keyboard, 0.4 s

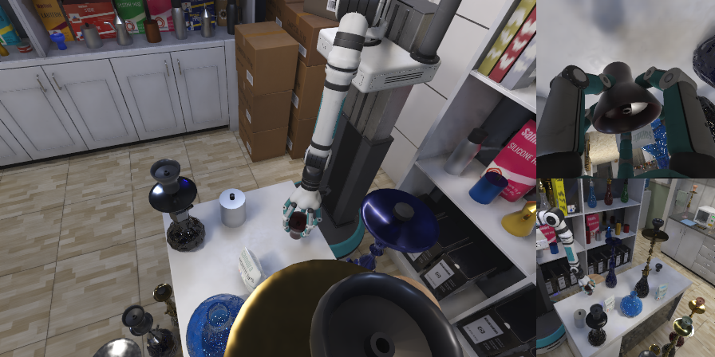R 140 808 518, -15 91 -38, -34 -41 -85, 64, tips 0 -34 145, 31 -10 145, 26 34 145, -25 35 146, -34 -10 145. Camera 929, 4 74 67, 100 -5 0

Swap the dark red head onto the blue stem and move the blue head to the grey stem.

> d6 r89 s4 q1 x15
